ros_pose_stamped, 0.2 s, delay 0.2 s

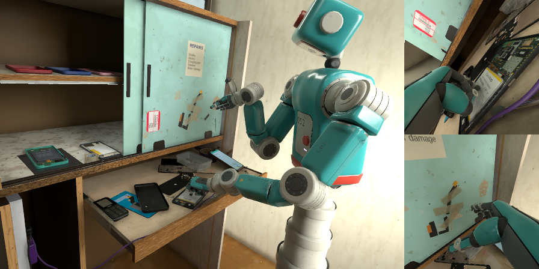R 320 -227 277, 83 -23 -52, -26 -97 1, 63, tips 10 -8 81, 14 69 82, 3 70 83, -8 70 80, -19 69 68. L 384 -52 13, 37 -25 -89, -74 50 -45, 0, tips 14 -29 54, 11 -32 82, 4 -29 49, -7 -26 44, -15 -26 39. Camera 427 653 411, -8 -96 -27, -99 6 9
right_pose: {position: {x: 0.3205, y: -0.2268, z: 0.2768}, orientation: {x: 0.864, y: -0.112, z: 0.487, w: 0.068}}
right_gripper: {position: 0.0634}
right_thumb: {thumb_x: 0.0098, thumb_y: -0.0076, thumb_z: 0.0813}
right_index: {index_x: 0.0139, index_y: 0.0694, index_z: 0.0821}
right_middle: {middle_x: 0.0026, middle_y: 0.0698, middle_z: 0.0827}
right_ring: {ring_x: -0.0083, ring_y: 0.0701, ring_z: 0.0803}
right_little: {little_x: -0.0186, little_y: 0.0686, little_z: 0.0676}
left_pose: {position: {x: 0.3844, y: -0.0516, z: 0.0134}, orientation: {x: -0.457, y: 0.859, z: -0.206, w: 0.108}}
left_gripper: {position: 0.0000}
left_thumb: {thumb_x: 0.0138, thumb_y: -0.0289, thumb_z: 0.0537}
left_index: {index_x: 0.0113, index_y: -0.0316, index_z: 0.0822}
left_middle: {middle_x: 0.0039, middle_y: -0.0288, middle_z: 0.0492}
left_ring: {ring_x: -0.0067, ring_y: -0.0262, ring_z: 0.0436}
left_little: {little_x: -0.0150, little_y: -0.0257, little_z: 0.0393}

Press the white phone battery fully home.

right_pose: {position: {x: 0.3194, y: -0.2258, z: 0.2774}, orientation: {x: 0.864, y: -0.112, z: 0.487, w: 0.068}}
left_pose: {position: {x: 0.3830, y: -0.0509, z: 0.0042}, orientation: {x: -0.457, y: 0.859, z: -0.206, w: 0.108}}
left_thumb: {thumb_x: 0.0137, thumb_y: -0.0288, thumb_z: 0.0536}
left_index: {index_x: 0.0109, index_y: -0.0315, index_z: 0.0819}
left_middle: {middle_x: 0.0039, middle_y: -0.0285, middle_z: 0.0494}
left_ring: {ring_x: -0.0067, ring_y: -0.0263, ring_z: 0.0444}
left_little: {little_x: -0.0149, little_y: -0.0259, little_z: 0.0401}
